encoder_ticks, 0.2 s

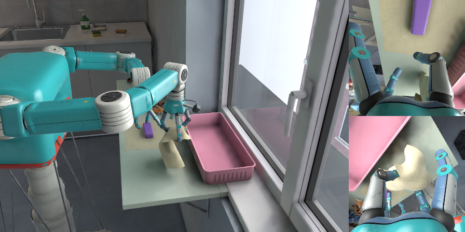R joints 94 31 -71 68 93 -94 -129, 546 -91 184, 0 -1 -100, -100 -9 0, 37, tips 0 -23 123, 75 0 122, 0 28 124, -85 0 117. L joints 76 36 -63 104 -98 97 135, 424 92 109, -1 0 -100, 58 82 -1, 40, tips 0 27 123, 96 0 109, 0 -27 123, -96 0 108. Torso joints 383. Base. Camera 465 -1093 768, 7 88 -47, 100 -8 -1
3114,2398,1238,2822,3110,977,581,37,0,-23,123,75,0,122,0,28,124,-85,0,117,2908,2461,1331,3228,930,3149,3583,40,0,27,123,96,0,109,0,-27,123,-96,0,108,383,0,0,2048

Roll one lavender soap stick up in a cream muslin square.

3089,2424,1237,2904,3102,992,629,23,0,-5,114,75,0,122,0,-1,110,-85,0,118,2909,2460,1331,3229,931,3149,3583,40,0,27,123,96,0,109,0,-27,123,-96,0,109,383,0,0,2048
